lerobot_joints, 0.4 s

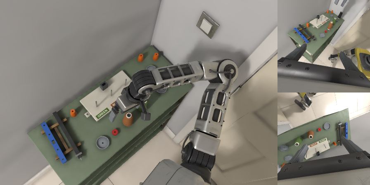R joints 5 107 17 123 -61 83 -107, 336 -309 282, 17 19 -97, 57 78 25, 110. L joints 56 37 -30 108 -76 89 -28, 409 73 278, -5 -79 -62, -100 3 4, 110. Torso joints 436. Camera 270 7 1179, 4 -41 -91, -94 -31 10
{"right_j1.pos": 4.6, "right_j2.pos": 107.5, "right_j3.pos": 16.8, "right_j4.pos": 123.0, "right_j5.pos": -60.6, "right_j6.pos": 83.0, "right_j7.pos": -106.7, "right_grip.pos": 100, "left_j1.pos": 56.4, "left_j2.pos": 36.6, "left_j3.pos": -29.9, "left_j4.pos": 108.5, "left_j5.pos": -76.4, "left_j6.pos": 89.3, "left_j7.pos": -27.8, "left_grip.pos": 100, "t1.pos": 436.4}

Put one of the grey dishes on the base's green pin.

{"right_j1.pos": 9.0, "right_j2.pos": 91.2, "right_j3.pos": 6.9, "right_j4.pos": 122.9, "right_j5.pos": -74.3, "right_j6.pos": 75.7, "right_j7.pos": -75.0, "right_grip.pos": 100, "left_j1.pos": 56.8, "left_j2.pos": 36.6, "left_j3.pos": -29.9, "left_j4.pos": 108.4, "left_j5.pos": -76.3, "left_j6.pos": 89.5, "left_j7.pos": -27.6, "left_grip.pos": 100, "t1.pos": 433.6}
